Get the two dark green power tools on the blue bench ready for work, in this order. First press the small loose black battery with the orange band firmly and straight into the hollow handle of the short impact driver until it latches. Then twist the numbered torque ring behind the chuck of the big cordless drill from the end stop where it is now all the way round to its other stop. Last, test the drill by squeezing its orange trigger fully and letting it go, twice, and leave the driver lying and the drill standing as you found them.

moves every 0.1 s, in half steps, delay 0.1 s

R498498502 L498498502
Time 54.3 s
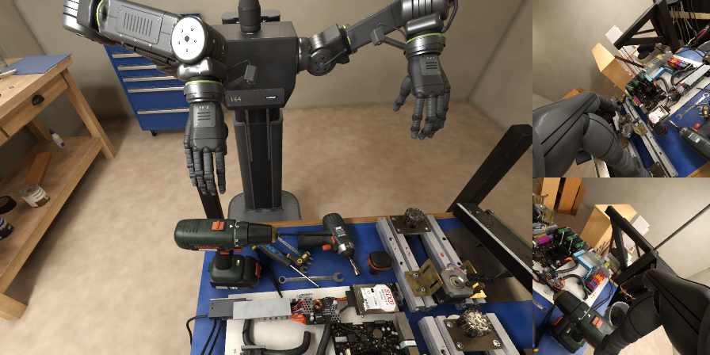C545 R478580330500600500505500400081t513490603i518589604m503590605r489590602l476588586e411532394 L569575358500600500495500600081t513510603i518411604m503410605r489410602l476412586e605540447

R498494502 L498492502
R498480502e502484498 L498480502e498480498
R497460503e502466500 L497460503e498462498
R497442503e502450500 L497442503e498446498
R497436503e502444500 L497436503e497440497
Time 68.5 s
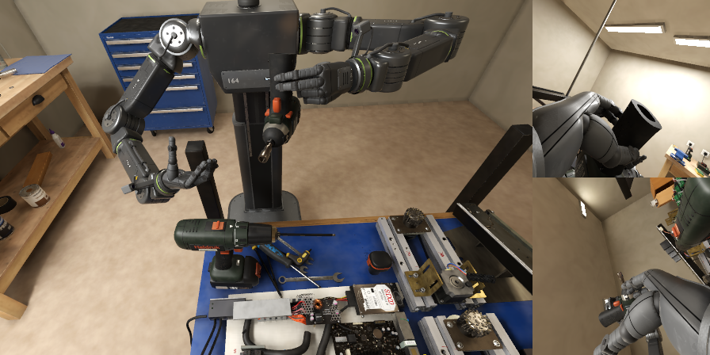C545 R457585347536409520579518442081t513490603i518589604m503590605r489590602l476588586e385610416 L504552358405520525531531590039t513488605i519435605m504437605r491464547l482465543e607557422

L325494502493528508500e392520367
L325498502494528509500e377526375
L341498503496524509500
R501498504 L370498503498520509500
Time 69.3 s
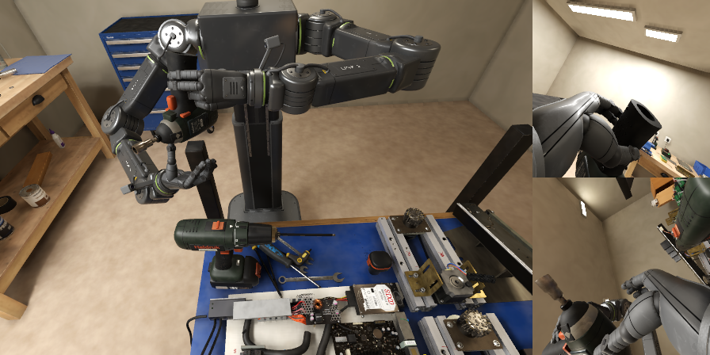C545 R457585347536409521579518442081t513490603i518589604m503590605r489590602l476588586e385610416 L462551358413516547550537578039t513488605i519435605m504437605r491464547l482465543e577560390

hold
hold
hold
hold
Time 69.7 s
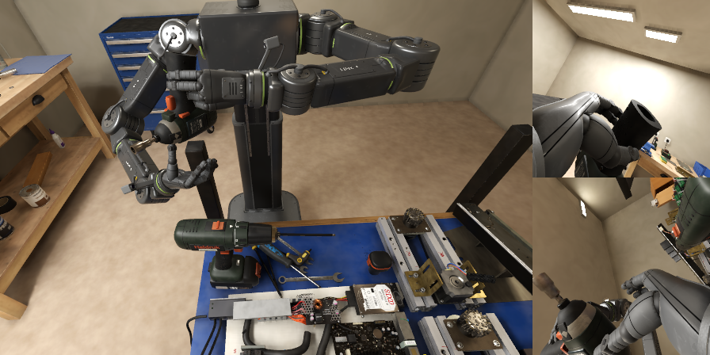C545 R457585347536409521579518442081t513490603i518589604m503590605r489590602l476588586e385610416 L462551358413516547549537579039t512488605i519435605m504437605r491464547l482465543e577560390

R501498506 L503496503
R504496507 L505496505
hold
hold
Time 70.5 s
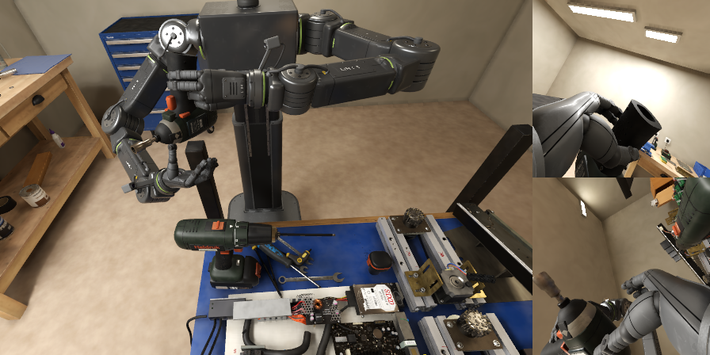C545 R457584348536409521579518442081t513490603i518589604m503590605r489590602l476588586e384610417 L462551358413516547549537579039t512488605i519435605m504437605r491464547l482465543e577560390

L498526488498504498500
L492548479
L490562471498504498500
L488572472
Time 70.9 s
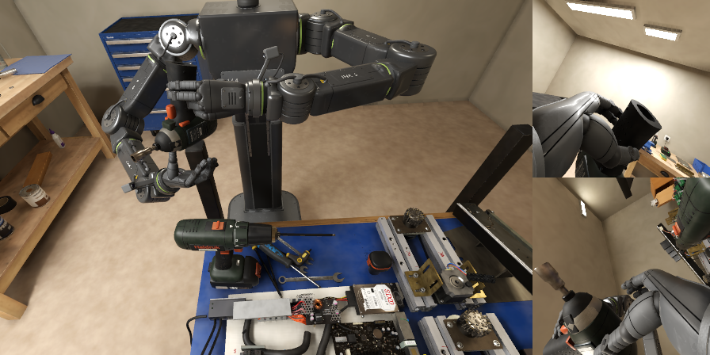C545 R457584348536409521579518442081t513490603i518589604m503590605r489590602l476588586e384610417 L461556356414517548551537578039t512488605i519435605m504437605r491464547l482465543e575562389

L488572474
L490562482
L493546487
L497526495
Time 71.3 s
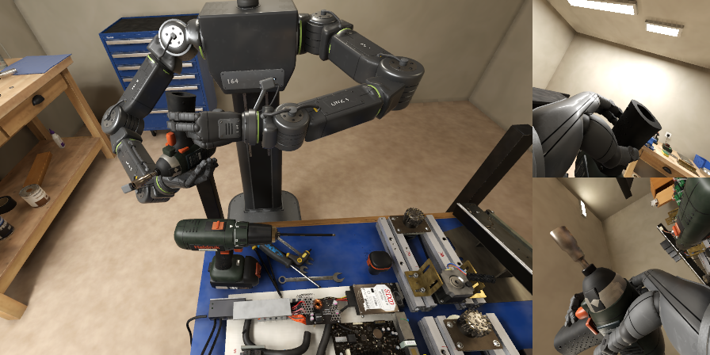C545 R457584348536409521579518442081t513490603i518589604m503590605r489590602l476588586e384610417 L459568351415517549552537577039t512488605i519435605m504437605r491464547l482465543e571569387

hold
hold
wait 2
Rm500495500r500495500l500497502
Lt503460485m501519494
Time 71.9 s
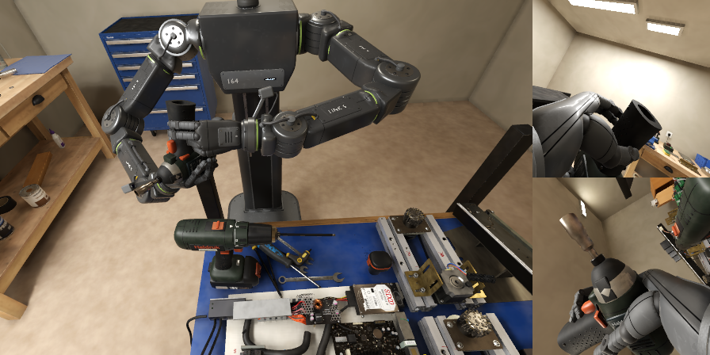C545 R457585348536409520579518442081t513489603i518589604m503589605r489590602l476588586e384610417 L458570351415517549552537577039t512488605i519435605m504437605r491464547l482465543e570572387

Rm500495500r500495500l500497502
Rm500495500r500495500l500496502
Rm500495500r500495500
Rm500495500r500495500l500497502
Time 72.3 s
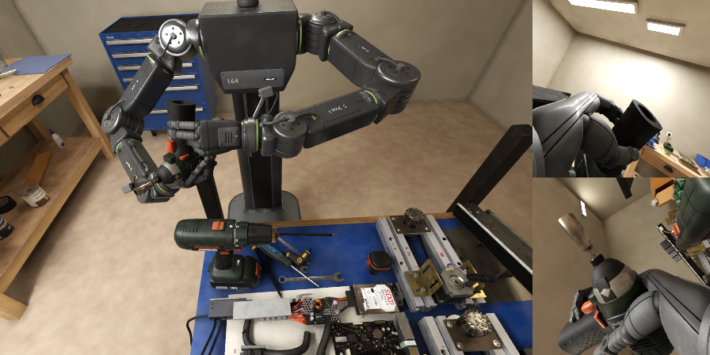C545 R457585348536409521579518442081t513489603i518589604m503582605r490582602l476583589e384610417 L458570351415518549552537577039t512488605i519435605m506437605r491464547l482465543e570572387

Rm500495500r500495500
Rm500495500r500495500l501497501
Rm500495500r500495500l501500500
Rm500495500r500495500l500501500
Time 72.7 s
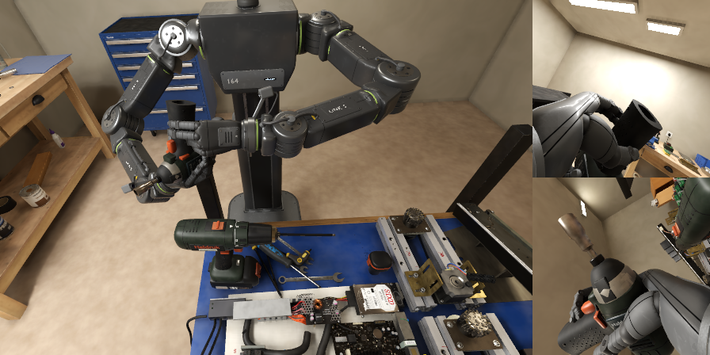C545 R457585348536409521579518442081t513489603i518589604m503576605r490576602l477579590e384610417 L458570351415518549552537577039t512488605i519435605m506437605r491464547l482465543e570572387

Rm500495500r500495500
Rm500495500r500495500
Rm500495500r500495500l500501500
Rm500495500r500495500
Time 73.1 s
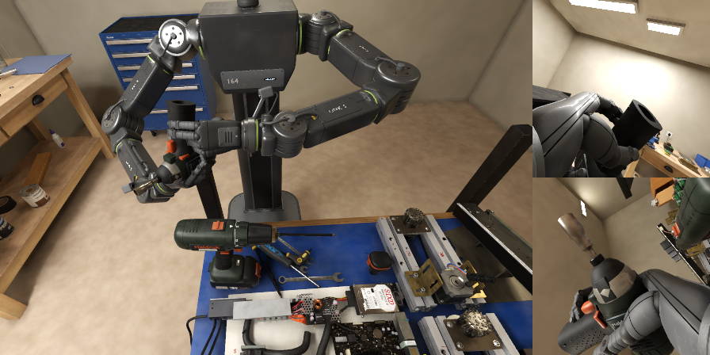C545 R457585348536409521579518442078t513489603i518589604m504570605r490570602l477580590e384610417 L458570351415518549552537577039t512488604i519435605m506437605r491464547l482465543e570572387

Rm500495500r500495500
Rm500495500r500495500
Rm500495500r500495500
Rm500495500r500495500
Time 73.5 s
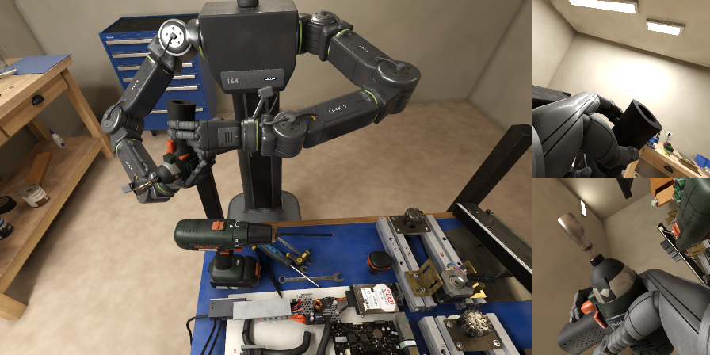C545 R457585348536409521579518442075t513489603i518589604m504563605r490563602l477580590e384610417 L458570351415518549552537577039t512488605i519435605m506437605r491464547l482465543e570572387

Rm500495500r500495500
Rm500495500r499500500
Rm500495500r500501500
Rt500505502m500499500r500503500l500499500
Rt500520504i500492503m500497499r500507500
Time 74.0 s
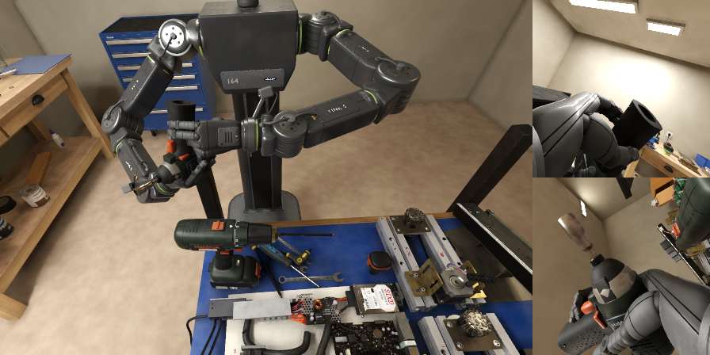C545 R457585348536409521579518442072t513489603i518589604m504558606r489562603l477580590e384610417 L458570351415518549552537577039t512488605i519435605m506437605r491464547l482465543e570572387

Rt501536503i499484504m500493497l500498501
Rt501545498i499478504m500488495l500496501
Rt501536496m500486493r500500499l500495502
Rm500486494r500497499l500493502
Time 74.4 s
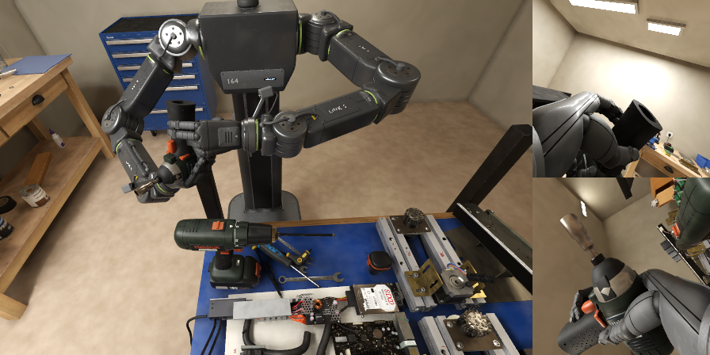C545 R457585348536409521579518442050t513507607i517582606m503557606r489568603l477577591e384610417 L458570351414517549552537577039t512488604i519435605m506437605r491464547l482465543e570572387

Rt501531496r500496499
Rr500499500
Rr500503501
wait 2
Rt500531496r500498499 L501498504500502500500t501478495i500510498m499510497
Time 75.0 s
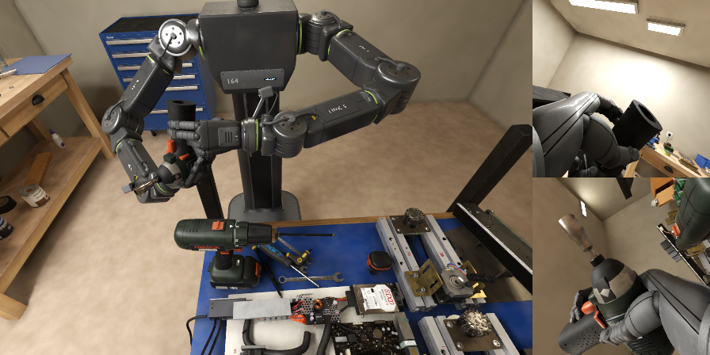C545 R457585348536409520579518442048t513507606i517579607m503556605r489568602l477572592e384610417 L458570351415517549552537577040t512488604i519435605m506437605r491464547l482465543e570572387

Rr500496499 Lt500499500i500501500m500501500
Lt500501500i500499500m500499500
Rm501488495r500502501l499498500 Li500498500m501498500
Lt501500500i500497500m500497500
Lt501500500i500497500m500497500
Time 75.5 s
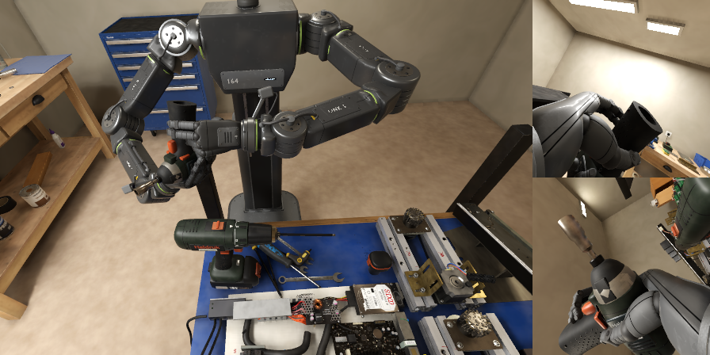C545 R457585348536409520579518442048t512507606i517578607m503556605r489566602l477571592e384610417 L458570351415517550552537577045t511492604i519434605m506436605r491464547l482465543e570571387

Lt501506499i500492500m500492500r500501503l500500502
Ri501488501r500499499l500498500 Lt502510499i500487500m500488500l500501502
Lt501511500i500488500m500488500r500502506l501502505
Lt500505501i501494500r500500503l500501503
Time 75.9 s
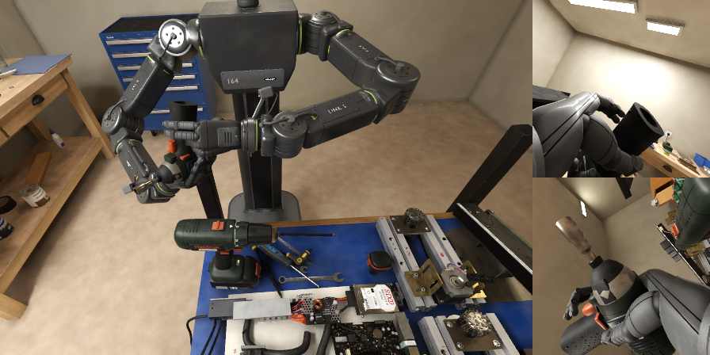C545 R457585348536409520579518442048t511507606i518579607m503556605r489567602l476570592e384610417 L458570351415517550552537577064t513500604i519422606m506425606r491465550l482466545e570571387

Lt500500501i501500500r500500503
Rt503532497i499488501m501489496l499498500 Lt500497500l500500501
Lr500500502l501500501
Ll501500501
Rt504532497 Ll500500501
Ll500500501
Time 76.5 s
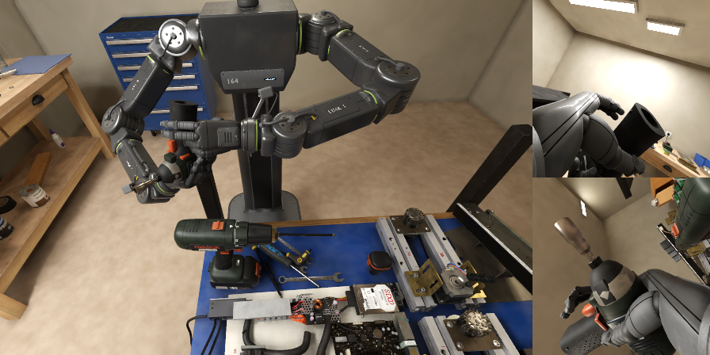C545 R457585348536409521579518442048t511506606i518578607m503555605r489566602l476569592e384610417 L458570351415517550552537577068t513501604i520421606m506420605r491465554l482467549e570571387

Rt505532497m501490496l500501500 Lr500501501l500500501
hold
L512496498l501500501
Ri499489501l500498500 L528494488
L552488477500494500500
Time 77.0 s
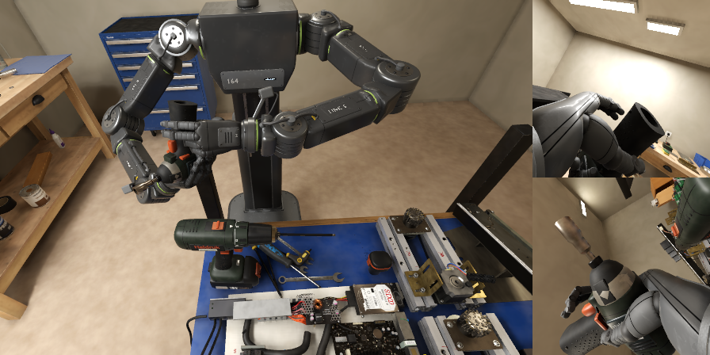C545 R457585348536409521579518442048t511506606i517578607m504556605r489566602l476570592e384610417 L459570350415517550552537577068t513501604i520421606m506420605r491466555l482467550e570571387

L577484467502488500500
Rt505532497m500491497l500501500 L593482464506474499500
L596482471508460500500
L590484481510448500500
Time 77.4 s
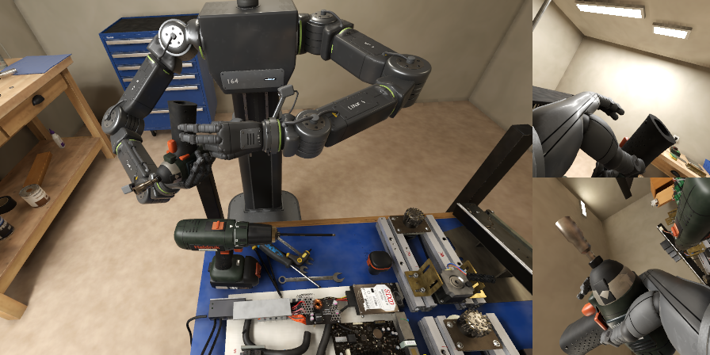C545 R457585348536409521579518442048t512506606i517578607m503556606r489566602l476569592e384610417 L470568344411517543546535581068t513501604i520421606m506420605r491466555l482467550e576569390

L583486488513440501500
Rt505531497l501499500 L576488494515436501500
L573488497515432501500
L571492497516430499500e545528550
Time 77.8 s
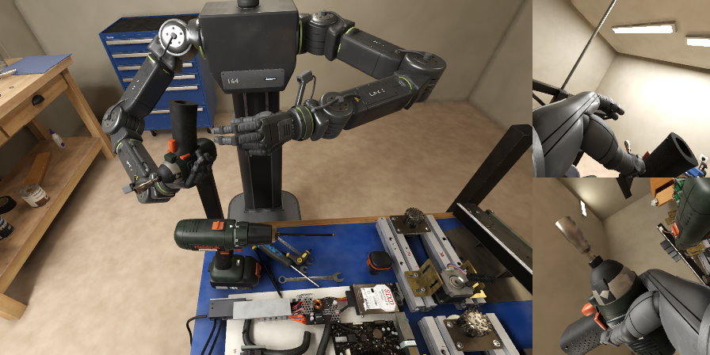C545 R457585348536409521579518442048t512506606i517578607m503556606r489566602l477569592e384610417 L483566341402515513517529594068t513501604i520421606m506420605r491466555l482467550e589571399

L575496498515430495500
L585508496516430488500
L599524493516434480500
L610548489516442470500
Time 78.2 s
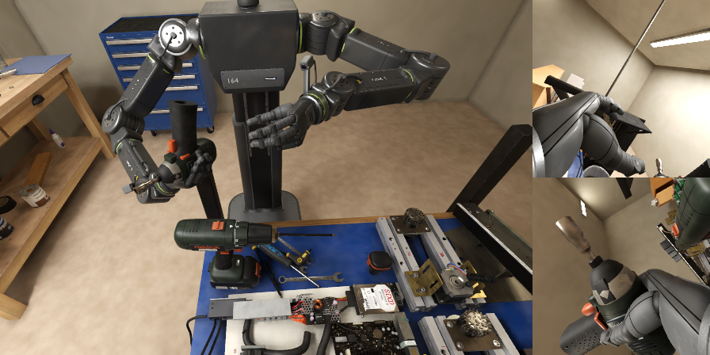C545 R457585348536409521579518442048t512506606i517578607m503555606r489566602l477569592e385610417 L495566339405519477481521596068t513501604i520421606m506420605r491466555l482467550e596574407

L619570485516454458500
Ri500490501m501492498 L623590482518468449500
L621602481519484443500e535464548
L618612479518496441500e527466541
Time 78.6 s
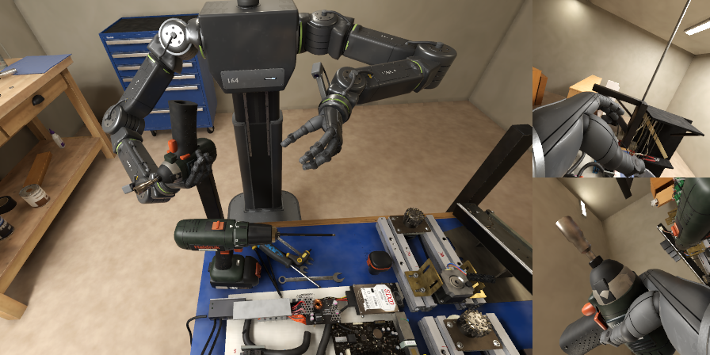C545 R457585348536409521579518442048t512506606i517578607m503555606r489566602l477569592e385610417 L514578335419541457462519590068t513501604i520421606m506420605r491466555l482467550e603571415

L612616480520506439500
L608620481520512439500
L604622480520518439500
L600622481520522439500
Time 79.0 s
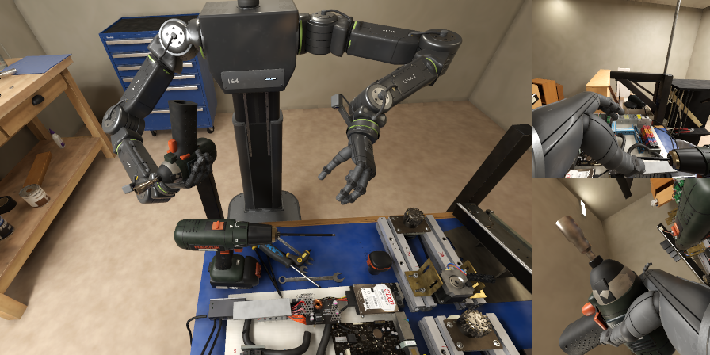C545 R458585348536409521579518442048t512506606i517578607m504555606r489566602l477569592e385610417 L532598332437569465471521594068t513501604i520421606m506420605r491466555l482467550e607566422

L600624479520526439500e492476479
L598624479522526438500
L598626479522526438500
L598626481521526436500
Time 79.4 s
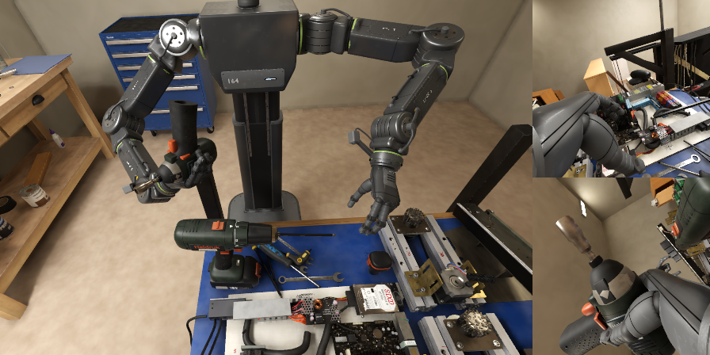C545 R458585348536409521579518442048t512506606i517578607m504555606r489566602l477569592e385610417 L549619329459590482491516598068t513501604i520421606m506420605r491466555l482467550e606563420

L596626482519528437500
L587616484519526443500e459504439
L571594487514520452500e463508451
L549564492509514467500e472514463
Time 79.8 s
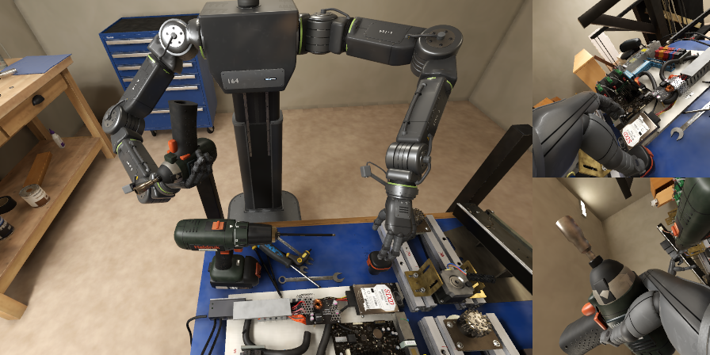C545 R458585348536409520579518442048t512506606i517578607m504555606r489566602l477569592e385610417 L565639326489599496509505600068t513501604i520421606m506420605r491466555l482467550e602563413

L528534498506508480500
hold
L503502503
L498500502500500498500
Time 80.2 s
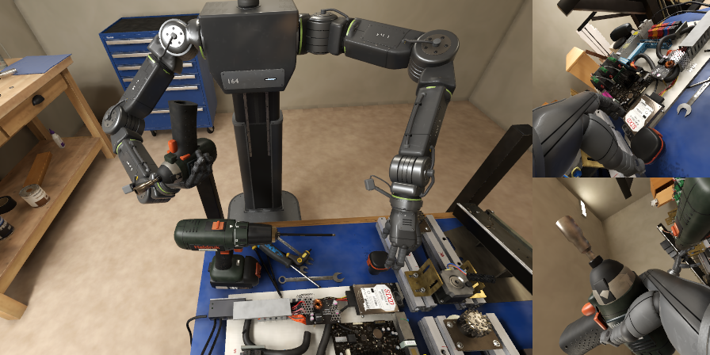C545 R458585348536409521579518442048t512506606i517578607m504555606r489566602l477569592e384610417 L570646325500600500514500599068t513501604i520421606m506420605r491466555l482467550e598564408

hold
L498498502
Ri500491501m500493497
hold
hold
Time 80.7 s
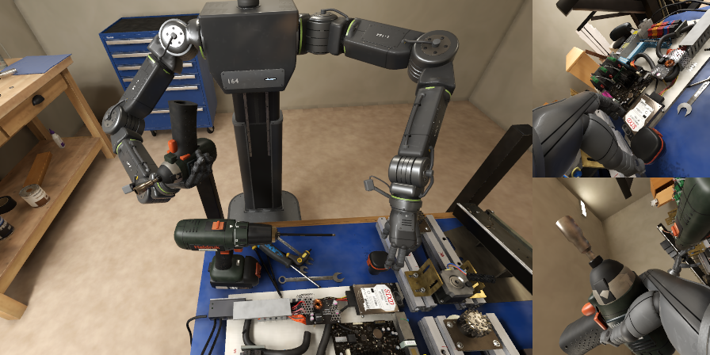C545 R458585348536409521579518442048t512506606i517578607m504555606r489566602l477569592e385610417 L570646325500600500514500599068t513501604i520421606m506420605r491466555l482467550e598564408

hold
L497498503
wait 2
L499498504
hold
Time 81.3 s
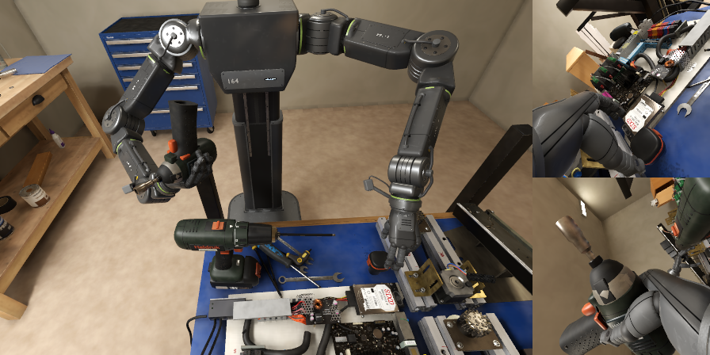C545 R458585348536409521579518442048t512506606i517578607m504556606r489566602l477569592e385610417 L570646325500600500514500599068t513501604i520421606m506420605r491466555l482467550e598564408

hold
L501508504500496500500
Rt505532496i500492501l499500500 L501520504500492500500
L501538504500486500500
L501550504500482500500
L501558504500480500500
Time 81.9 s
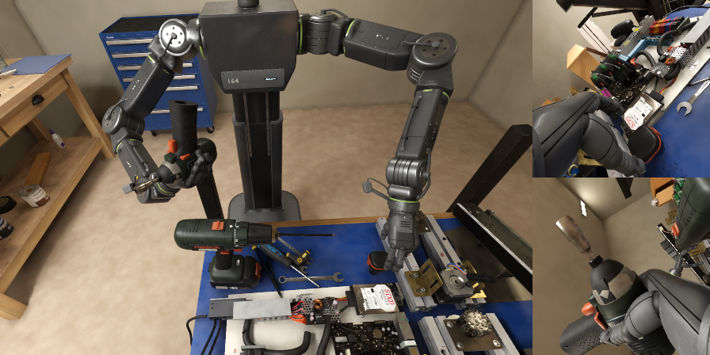C545 R458585348536409521579518442048t512507606i517579607m504556606r489566602l476569592e385610417 L570648325500600500510500599068t513501604i520421606m506420605r491466555l482467550e598566408

L501558504498480500500
L503550503498482500500
L501538504498486500500
L501524504
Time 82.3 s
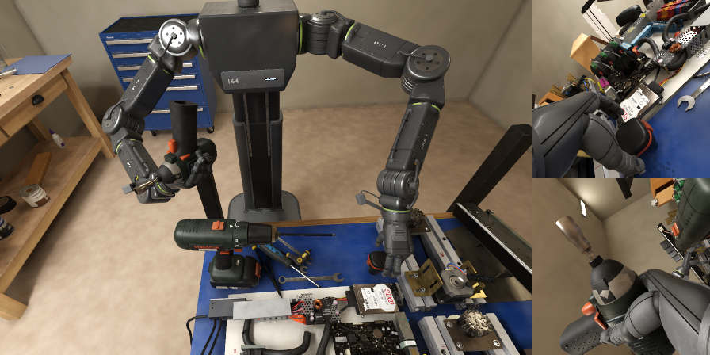C545 R458585348536409521579518442048t512507606i517579607m504556606r489566602l476569592e385610417 L570658325500600500500500600068t513501604i520421606m506420605r491466555l482467550e596572406

hold
hold
hold
hold
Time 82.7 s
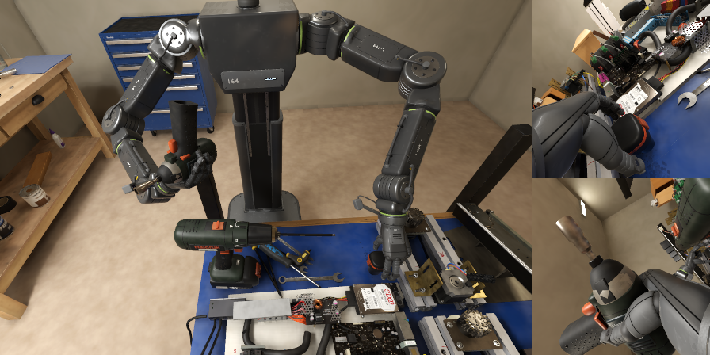C545 R458585348536409521579518442048t512507606i517579607m504556606r489566602l476569592e384610417 L570661325500600500496500600068t513501604i520421606m506420605r491466555l482467550e595575406

Lt500494500i500504500m500505500
hold
Lt500494500i500504500m500505500
Lt500495500i500504500m500505500
Lt500495500i500504500m500505500
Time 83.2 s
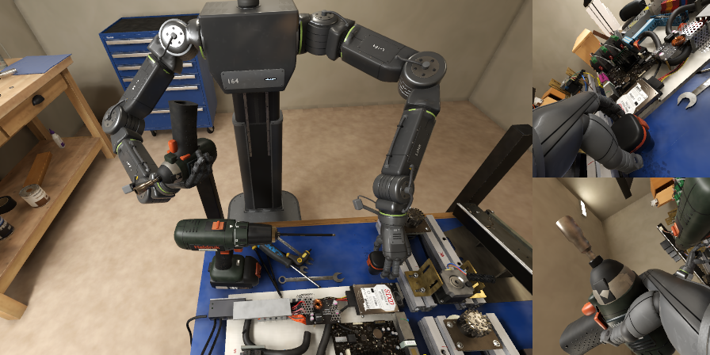C545 R458585348536409521579518442048t512507606i517579607m504556606r489566602l476569592e385610417 L570661325500600500496500600058t513495604i520425606m506425605r491466555l482467550e595575406

Lt500495500i500504500m500505500
Lt500495500i500504500m500505500
Lt500495500i500504500m500505500
Rl501499500 Li500504500m500505500
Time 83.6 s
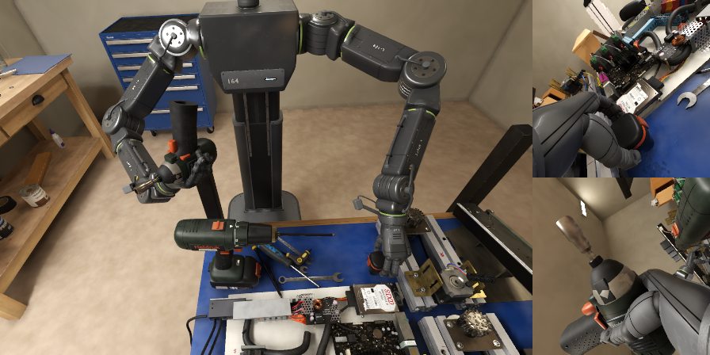C545 R458585348536409521579518442048t512507606i517579607m504556606r489566602l476569592e385610417 L570661325500600500496500600047t513490604i520430606m506431606r491466555l482467550e595575406

Lt500501500i500505500m500501500
Li500505500
Lt500499500i500501500m500501500
Lt500489499i499503499m500505498r500500499l500500499
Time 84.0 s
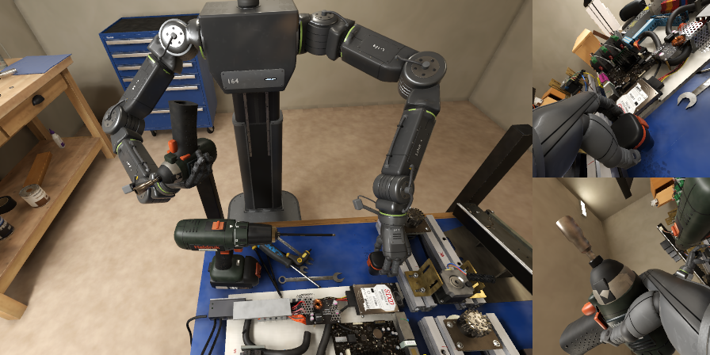C545 R458585348536409521579518442048t512507606i517579607m504556606r489566602l477569592e385610417 L570661325500600500496500600045t513491604i520434606m506433606r491466555l482467550e595575406

Lt501480497i499507499m499509498r500500497l500500498
Lt502475495i499510498m499511497
Lt502477495i499511498l501500498
Lt502477495i499512498m500513497r500500498l501500498
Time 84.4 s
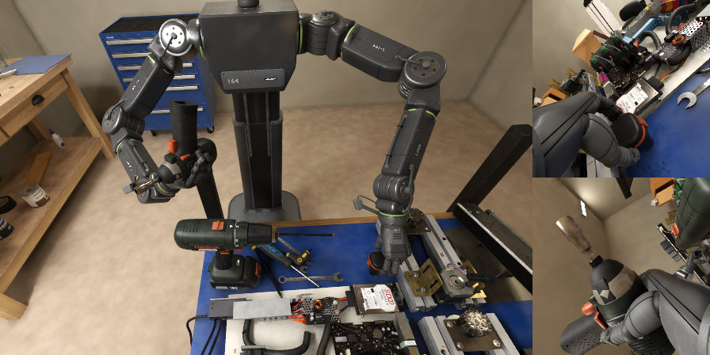C545 R458585348536409521579518442048t512507606i517579607m504556606r489566602l477569592e385610417 L570661325500600500496500600041t513488604i520434605m505434605r491466553l482467548e595575406

Lt501477495r500500498
Lr500500498l500500498
hold
Lr500500498l500500498
hold
L500494502t502472493i499514498m500514496r500499498l500499499
L500474502t503462487i498520496m499520494l500499499
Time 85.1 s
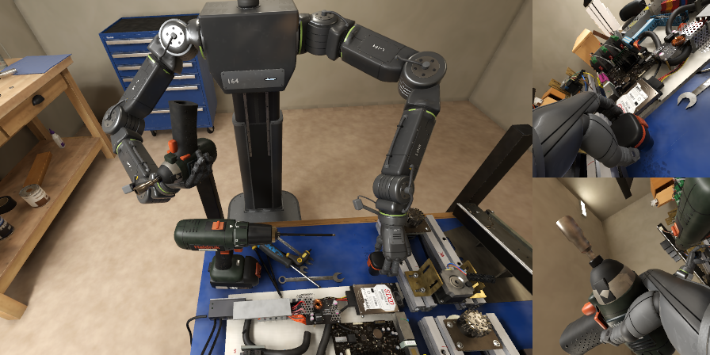C545 R458585348536409521579518442048t512507606i517579607m504556606r489566602l477569592e384610417 L570661325500600500496500600041t513488604i520435605m505435605r492467549l482467544e595575406

L499448504t503460486i498520495m499520493
L493412506500504498500t504459484i498521494m499522492r500499499l500499499e519450514
L488382511499508496500e525432521
L477360515497518495500e528426525
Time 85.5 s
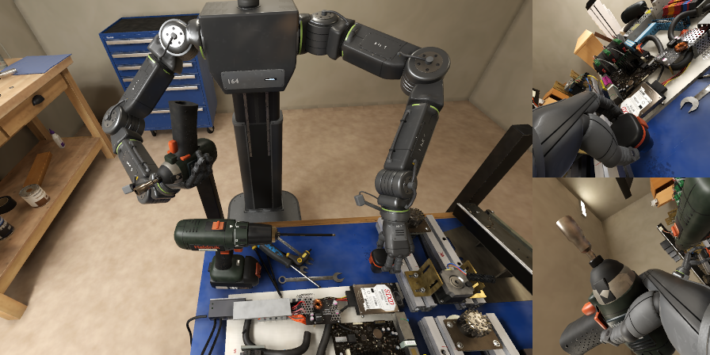C545 R458585348536409521579518442048t512507606i517579607m504556606r489566602l477569592e385610417 L570655325500600500496500600040t513488605i519435605m505435605r492465548l482466543e597572407

Rt504530497m500491497l500498501 L468350521494524493500e527430533
L459344527492532491500e526430537
L455340530492536490500r500499499
L450336533491540488500
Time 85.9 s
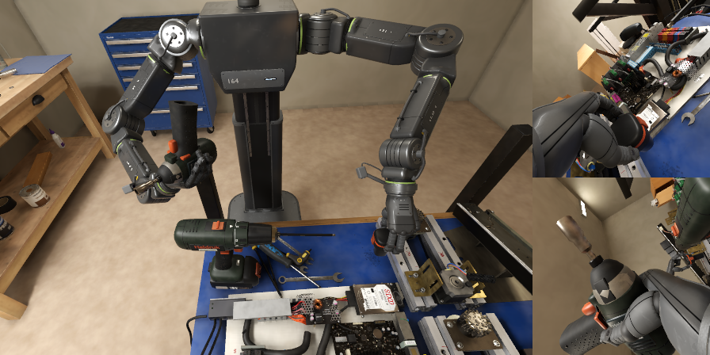C545 R458585348536409521579518442048t512507606i517579607m503556606r489566602l477568592e385610417 L566633327504600497507503600040t513487605i519435605m505435605r492465548l482465543e602560413

L448334534491542486500
L444330536491544486500
L442328537491546486500e503440526
L435328540489550486500e498440521
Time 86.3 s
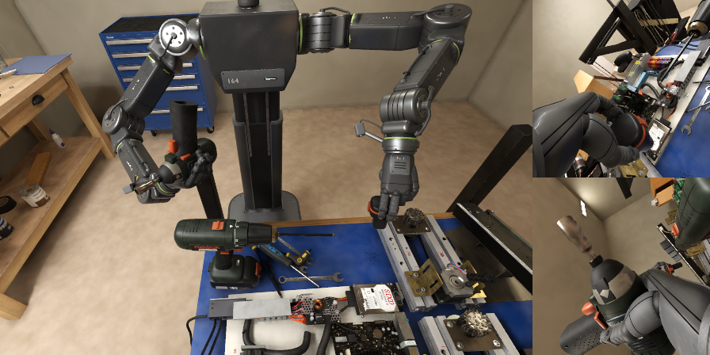C545 R458585348536409521579518442048t513507606i517579607m503556606r489566602l477568592e385610417 L559607332510599490529507596040t513487605i519435605m505435605r492464547l482465543e605551419

L429330542488552484500e493440514
L419336544488556482500e484442501
L410342546486560481500e476442493
L395354547486566481500e468440484
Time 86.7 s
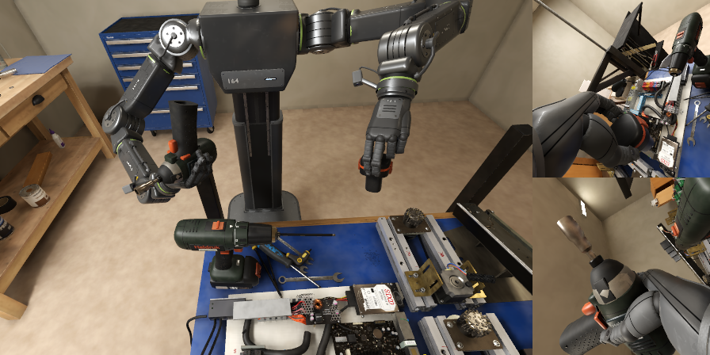C545 R458585348536409521579518442048t513507606i517579607m503556606r489566602l477568592e385610417 L548581337514597481554509584040t513487605i519435605m505435605r492464547l482465543e604542422

L386364549485570479500
L376382551485572479500
L370398550483572479500
L366420551483574479500
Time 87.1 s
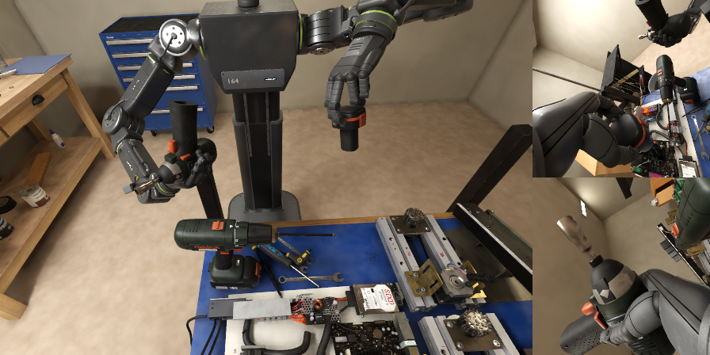C545 R458585348536409521579518442048t513507606i517579607m503556606r489566602l477568592e385610417 L532560343516593468581506558040t513487605i519435605m505435605r492464547l482465543e599533419

L363436549483574479500e434456451
L361450548483572479500e428458448
L360460546483570479500t502459484e421462447
L360466546483570479500e415468444
